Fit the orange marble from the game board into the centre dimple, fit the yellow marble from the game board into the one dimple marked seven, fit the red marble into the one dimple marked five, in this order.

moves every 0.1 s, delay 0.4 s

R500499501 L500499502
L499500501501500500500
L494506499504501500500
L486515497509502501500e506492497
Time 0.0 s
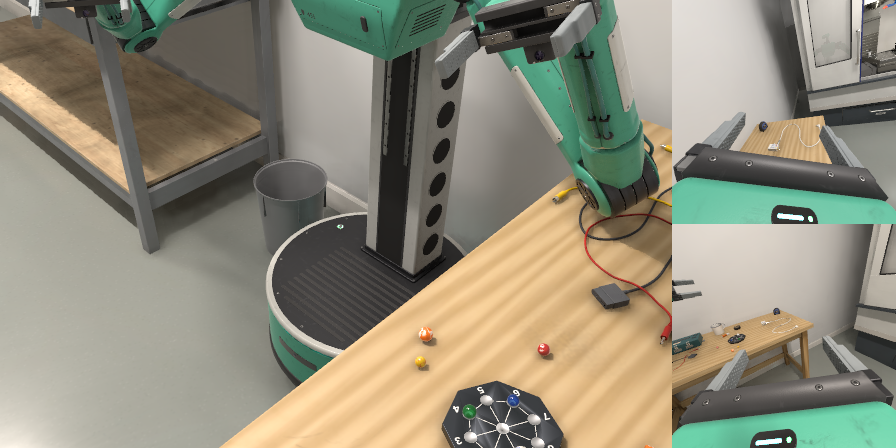C539 R413590479526512404404496473110e394642605 L540568395444507417427543553110e612646458

L477527494515502502500e511486496
L471540493520501502500e513482494
L469554494525499501500e515477492
L471565496529496500500e516473490
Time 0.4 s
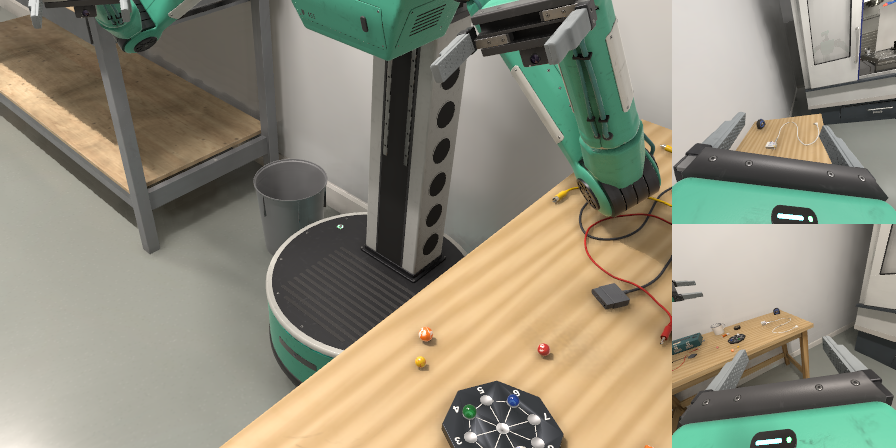C539 R413590479526512404404496473110e393642604 L537571394443512419427539557110e613644457

L477575498531492498500e516469489
L487581502531488496500e515468490
L498584505530484494500e513467490
L509580508526482493500e510467490
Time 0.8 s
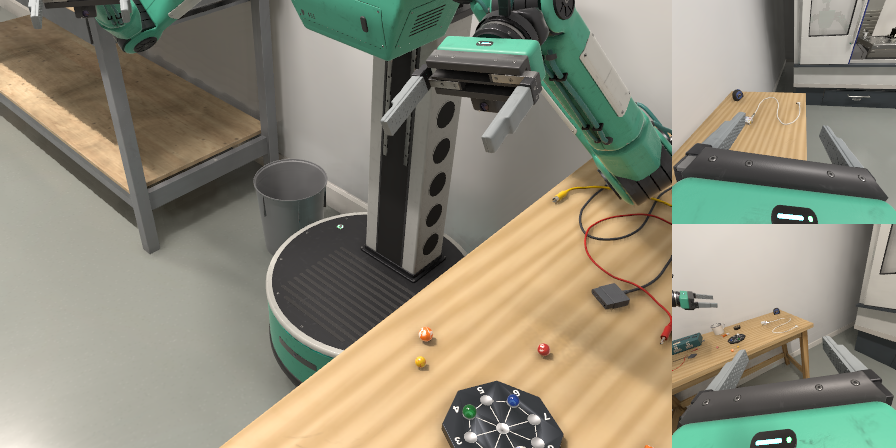C539 R413590479526512404404496473110e393642604 L524595390444540427426515565110e619635454

L518573510522481492500e509470491
L523562510517481492500e507473492
L523548510512484492500e505477493
L520533508508488494500e502484495
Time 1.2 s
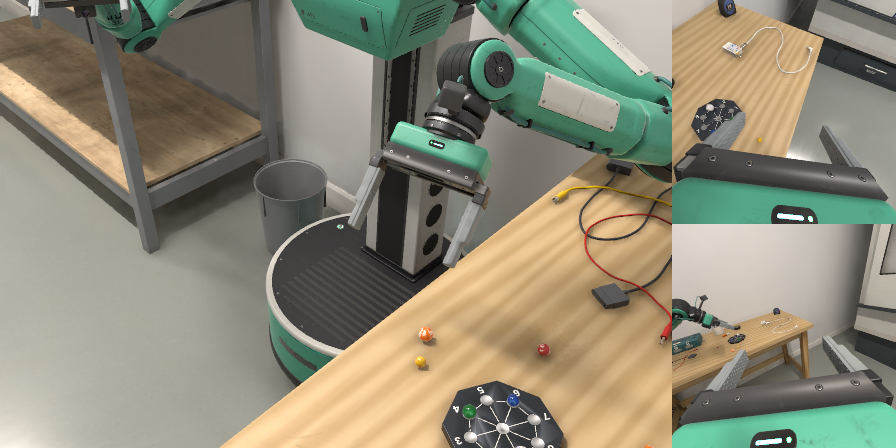C539 R413590479526512404404496473110e394642604 L522631391464573442413496549110e625622451

L513517505504493496500e502491497
L506506503502497498500e500497498
Le498500498
hold
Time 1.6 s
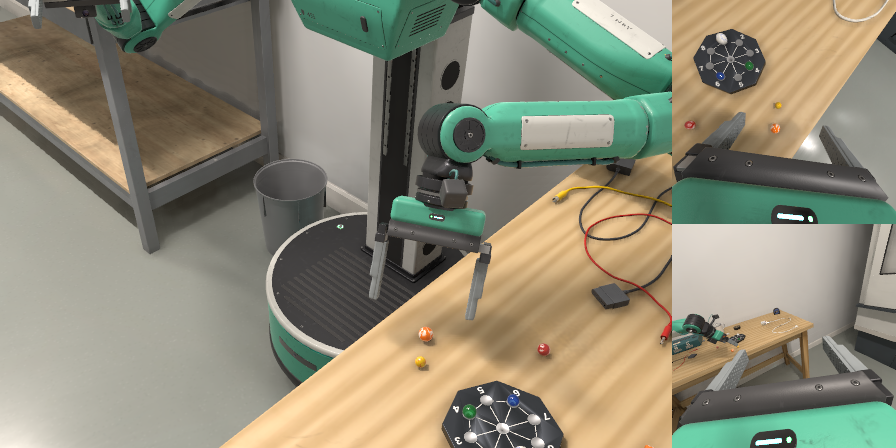C539 R413590479526512404404496473110e394642604 L531653394486587452403499525110e628612448

hold
hold
hold
L500498502
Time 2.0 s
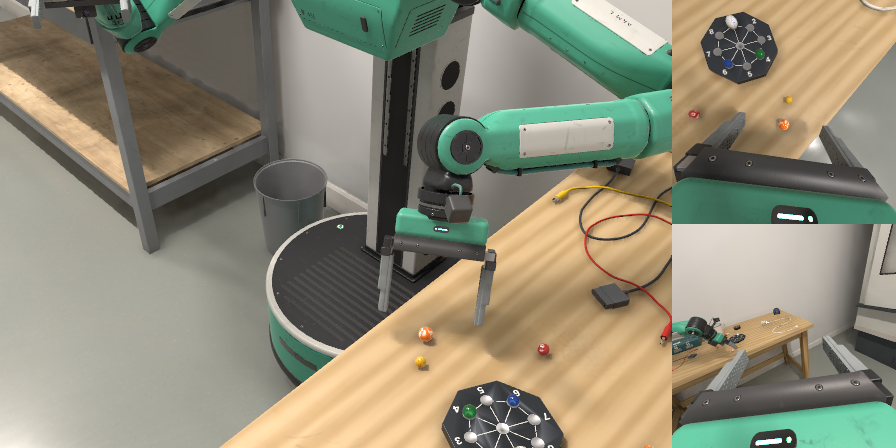C539 R413590479526512404404496473110e393642604 L533655395489588453403500523110e628611448

L501497503
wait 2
L500499501
hold
L501499501500500500460
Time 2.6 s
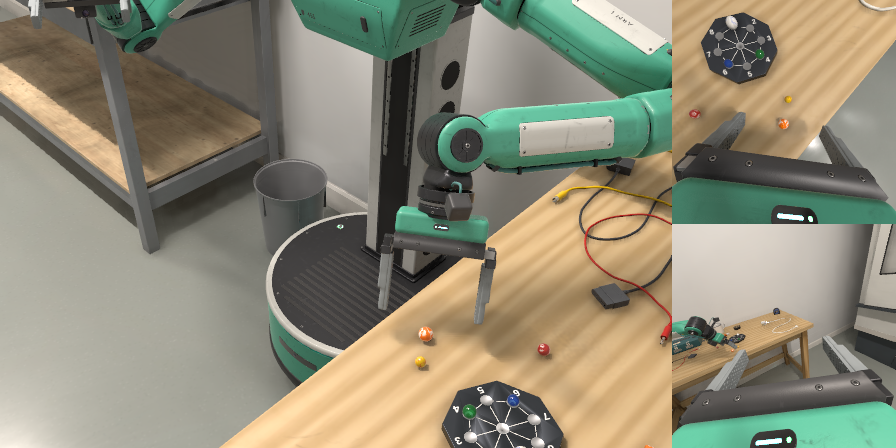C539 R413590479526512404404496473110e393642604 L533655395489588453403500523110e628611448

L501499502500500500460
L500499502500500500460
L500499501500500500461
hold
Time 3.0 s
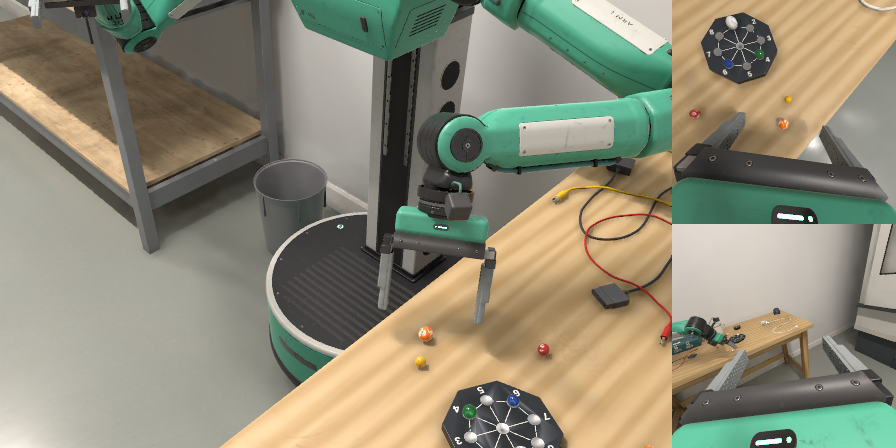C539 R413590479526512404404496473110e393642604 L533655395489588453403500523104e628611448

hold
hold
hold
L499508500
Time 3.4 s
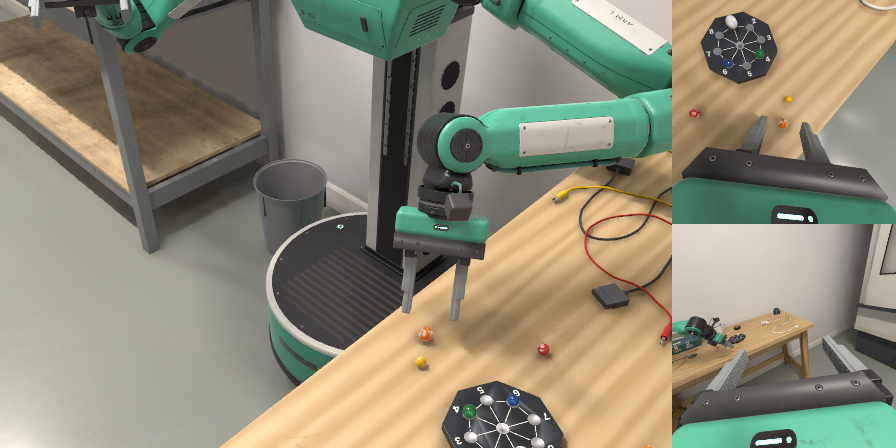C539 R413590479526512404404496473110e393642604 L533655395489588453403500523043e628611448

L498517498499500500500
L498518497
L499514497
L500508499
L500503500
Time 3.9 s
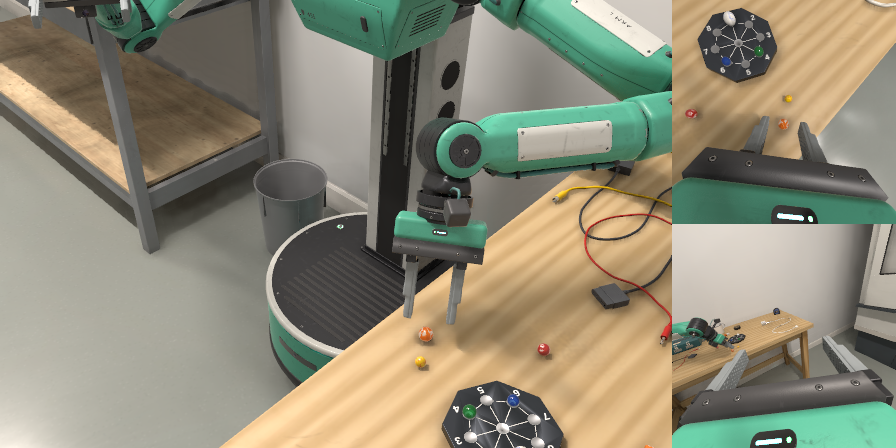C539 R413590479526512404404496473110e393642604 L532659394489588453403500523043e627613448

L500501501
hold
hold
L500498501500500501460
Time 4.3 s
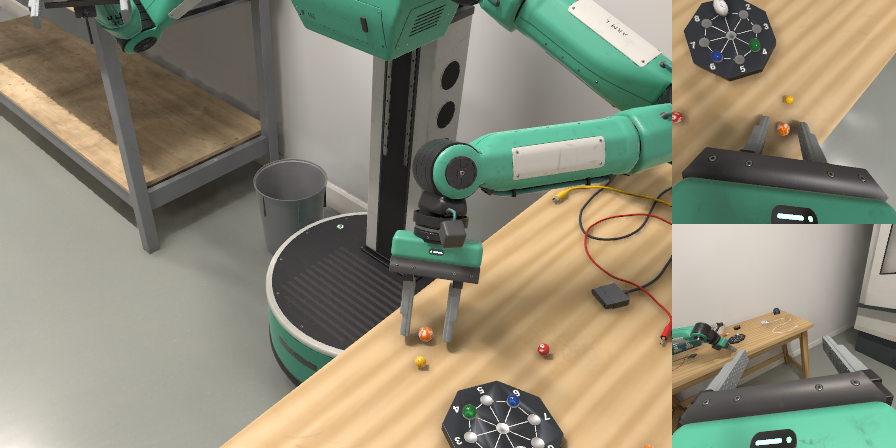C539 R413590479526512404404496473110e393642604 L532664393489587453403500523043e626616449

L500498501500500501460
L501499501500500500465
hold
hold
hold
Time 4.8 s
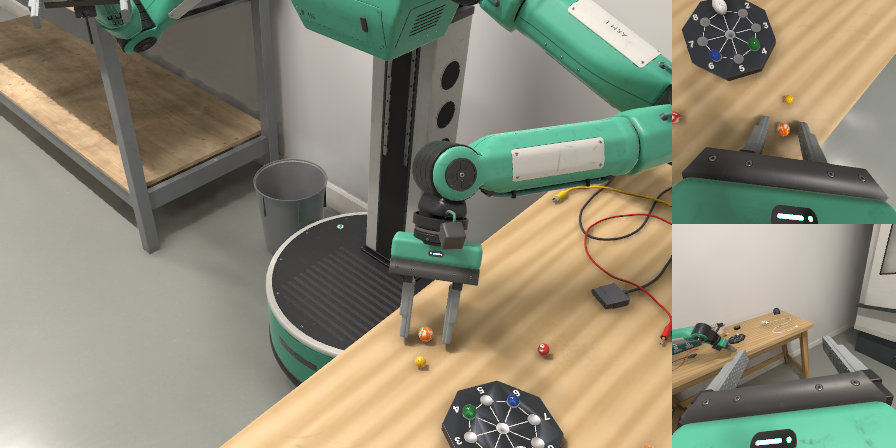C539 R413590479526512404404496473110e393642604 L532664393489587453403499523024e626616449

L502489502
L505479499
L512473489499499500500
L518471478
L522476468498498500500
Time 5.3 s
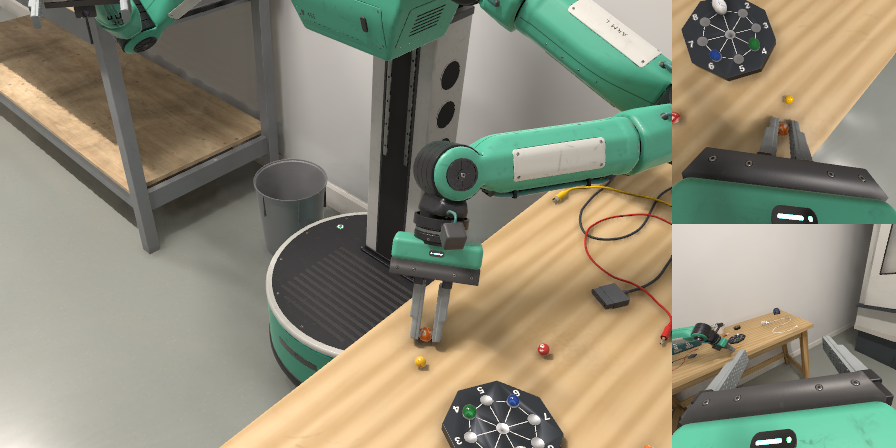C539 R413590479526512404404496473110e393642604 L532664393489588453403500523016e627615449

L523484462498497500500
L523490459498497500500
L521494460497497500500
L518498465
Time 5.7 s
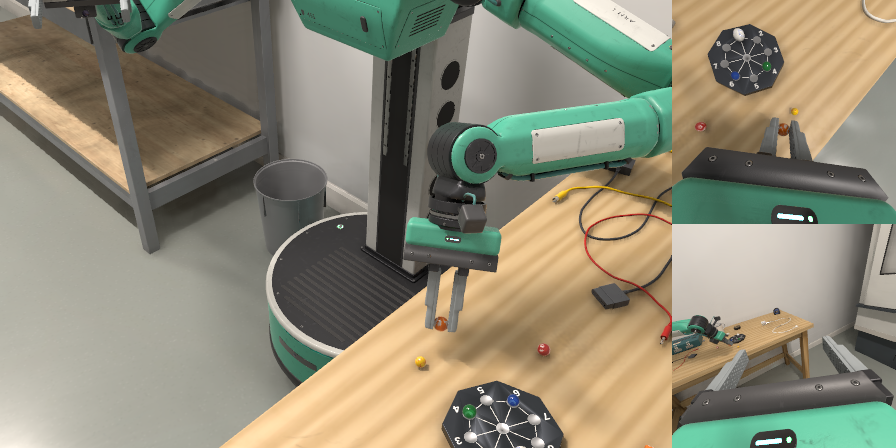C539 R413590479526512404404496473110e393642604 L537652386489587452402500522016e630608449

L515502471498498500500
L510506480
L506507488
L503504495
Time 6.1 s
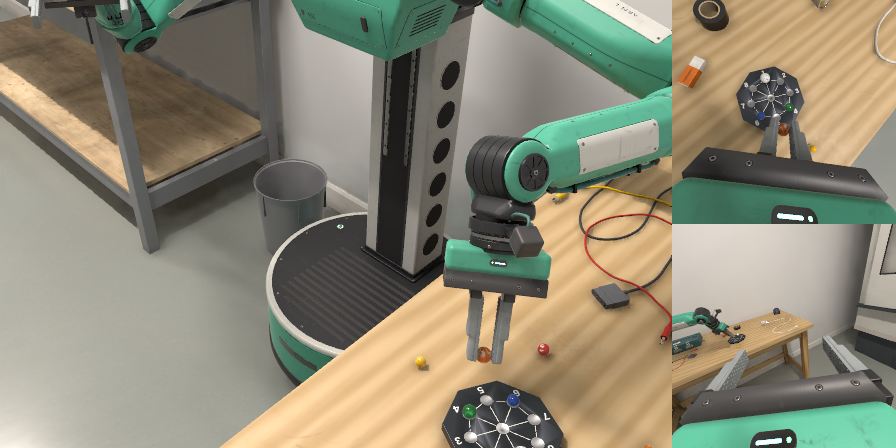C539 R413590479526512404404496473110e393642604 L546649368491586449402500517016e629606447

hold
hold
hold
hold
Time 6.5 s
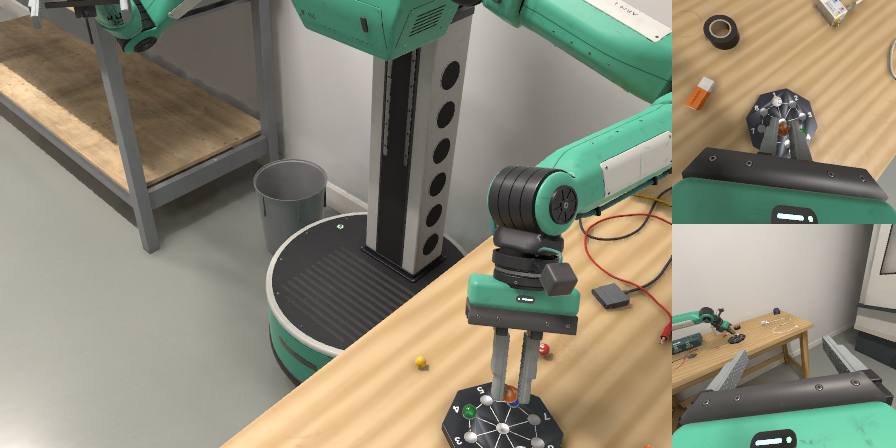C539 R413590479526512404404496473110e393642604 L550652359492585448401500516016e628606446

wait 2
L498508499
L496517497
L497518497
L499513498
L500508500
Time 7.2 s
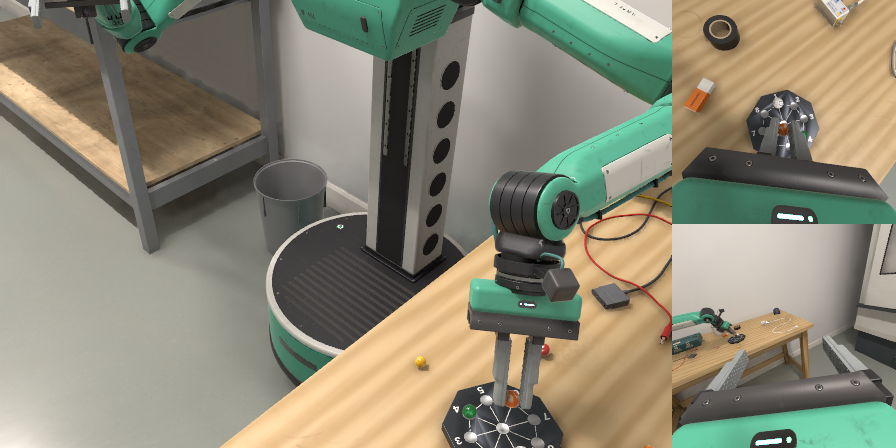C539 R413590479526512404404496473110e393642604 L550653359492585448401500516016e627606446

L500503500
hold
hold
L501499502
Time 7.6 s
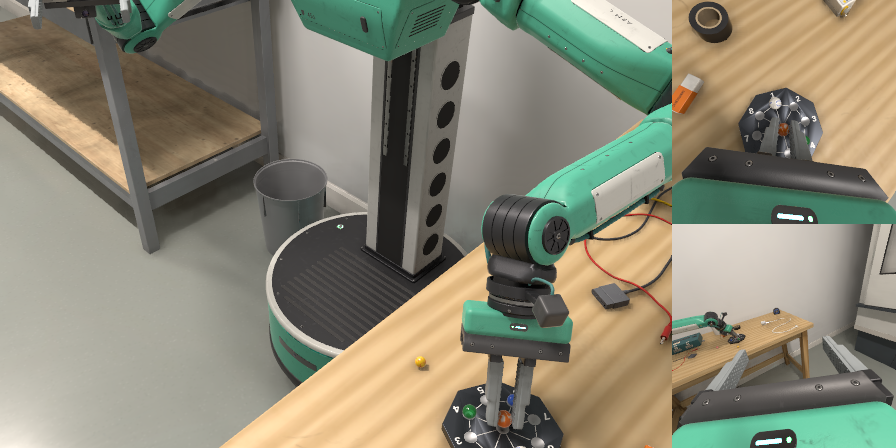C539 R413590479526512404404496473110e393642604 L549660357492585448401500516016e625610445

hold
L500498502500500500513
hold
hold
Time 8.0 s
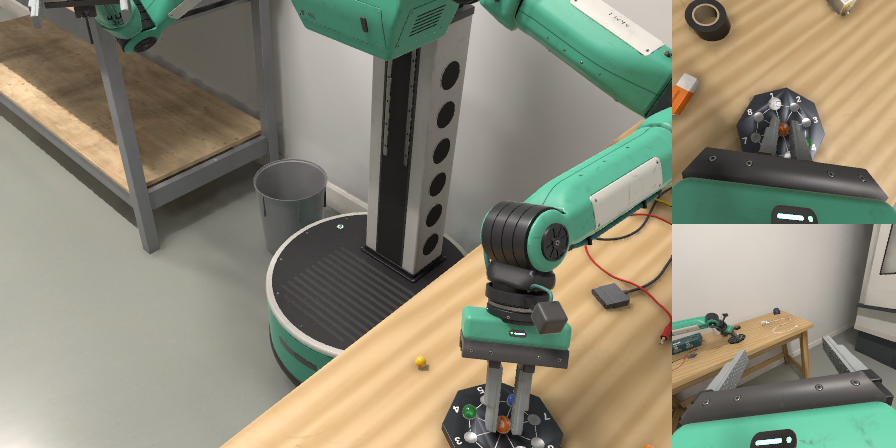C539 R413590479526512404404496473110e393642604 L549661357492585448401500516016e625611445

hold
hold
hold
L499489506
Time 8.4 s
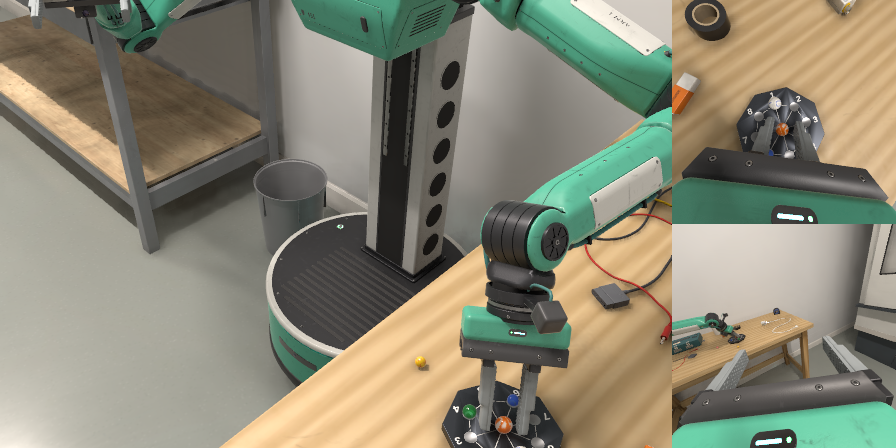C539 R413590479526512404404496473110e393642604 L549661357492585448401500516029e625611445

L496480513
L489476524500501500500
L480478534501503500508
L473485539501503500500
L471492539501503500500
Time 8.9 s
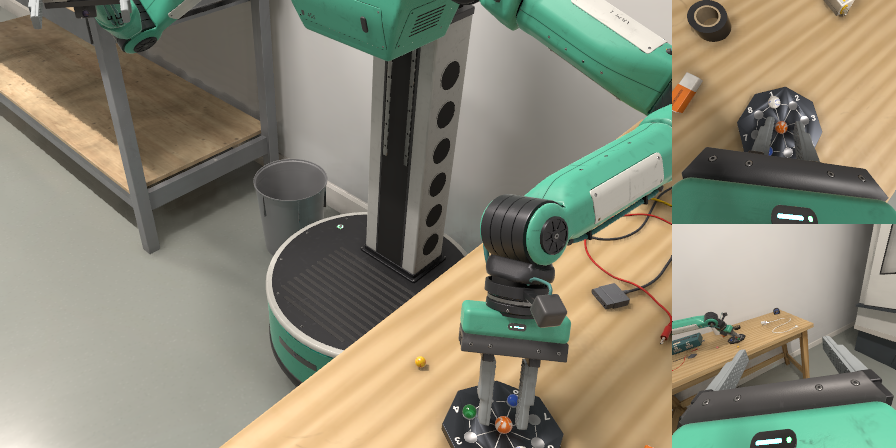C539 R413590479526512404404496473110e393642604 L548657359491585448401500516029e626608445

L472498536502503500500
L476503530502503500500
L481507521
L488509511500501500500
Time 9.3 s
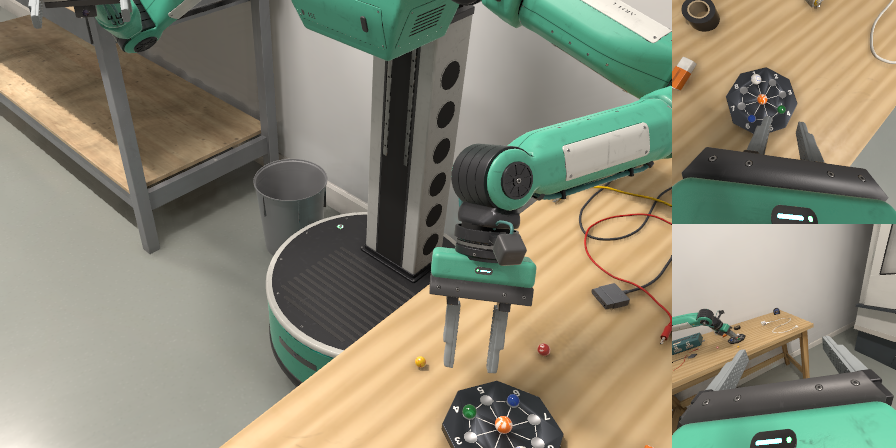C539 R413590479526512404404496473110e393642604 L537651375490586449402500520037e627606445

L495506505500501500500
hold
hold
hold
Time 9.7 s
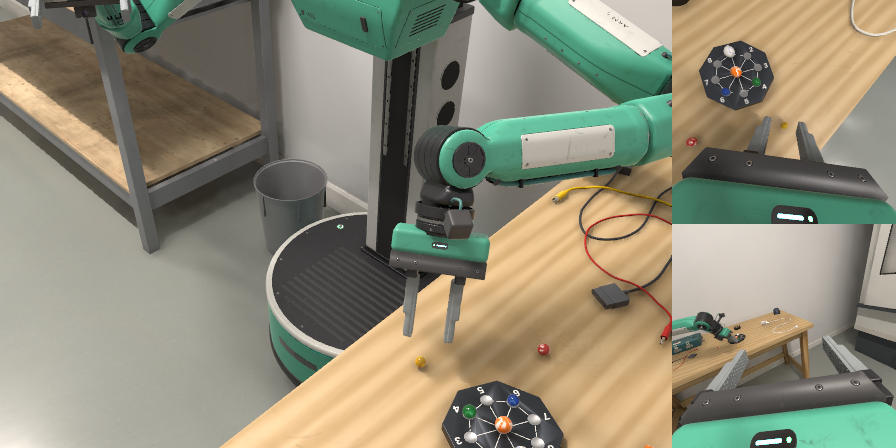C539 R413590479526512404404496473110e393642604 L529654384488586451403500523037e623612444

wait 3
L500509499
L500519496
L500520496
L500515497
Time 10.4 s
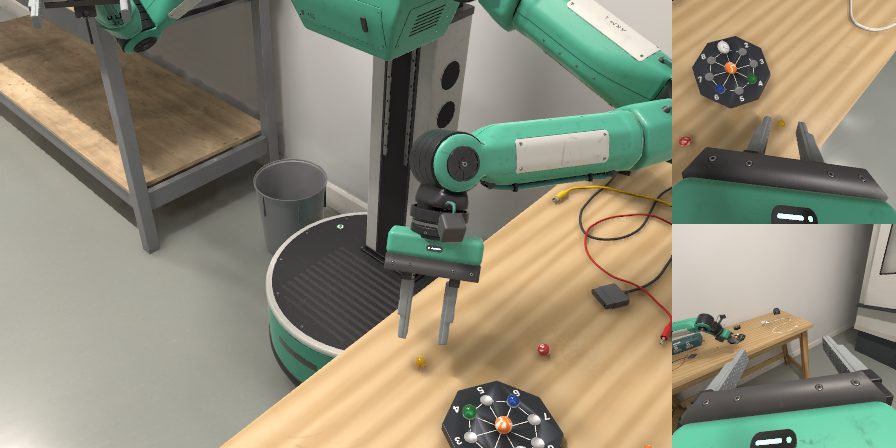C539 R413590479526512404404496473110e393642604 L529655384488586451403500523037e623613444

L500509499
L500504500
hold
L500499501
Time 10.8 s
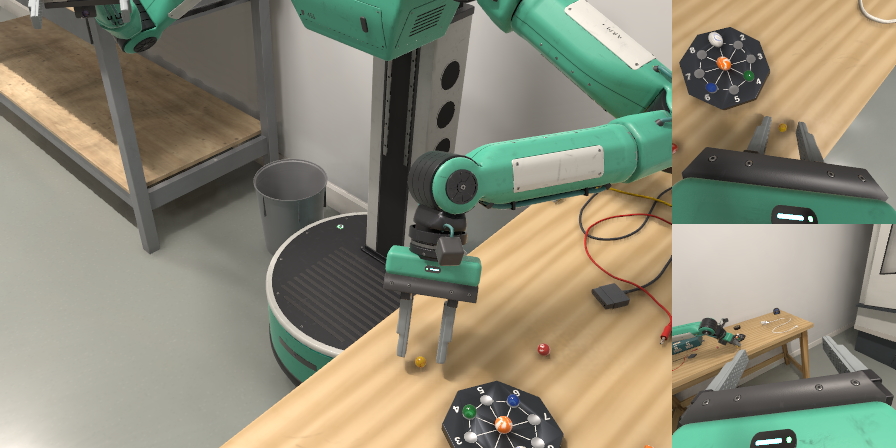C539 R413590479526512404404496473110e393642604 L529663382488587451403500523037e621617445

L500498501500500500463
hold
hold
hold
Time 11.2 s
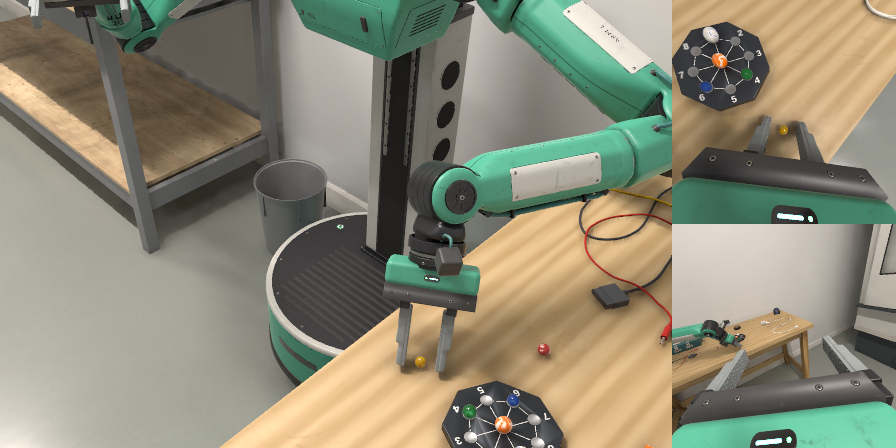C539 R413590479526512404404496473110e393642604 L529664382488586451403500523037e621618445

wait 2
L502490503
L507480503
L517474498500497500500
L526472491499495500500
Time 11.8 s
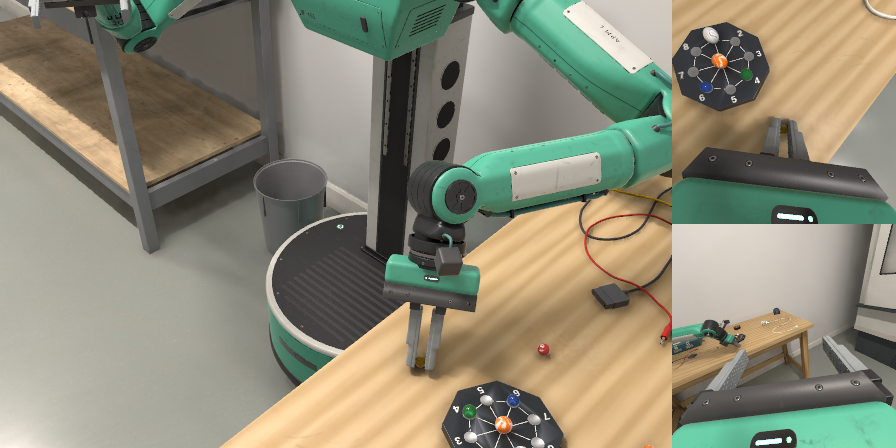C539 R413590479526512404404496473110e393642604 L529664382488587451403500523011e621618445

L533477484499493500500
L537483479499491500500
L538490476499491499500
L537494475499492499500
